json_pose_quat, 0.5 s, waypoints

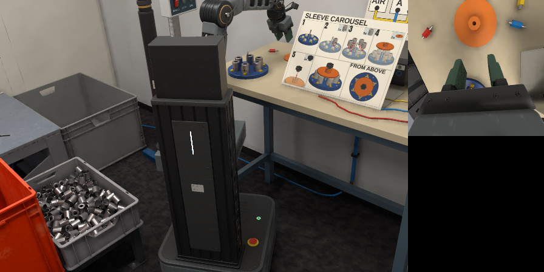R 477 -238 976, 36 -22 -91, -52 -85 0, 43. Base. Camera -1345 -424 1543, 82 28 -50, 27 -96 -9
{"arm": {"position": [0.477, -0.238, 0.976], "rotation": [0.059, 0.940, -0.265, 0.208], "gripper": 0.043}, "base": [0.000, 0.000, 0.000]}

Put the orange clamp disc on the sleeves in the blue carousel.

{"arm": {"position": [0.481, -0.225, 0.977], "rotation": [0.057, 0.943, -0.252, 0.209]}, "base": [0.003, 0.000, -0.015]}
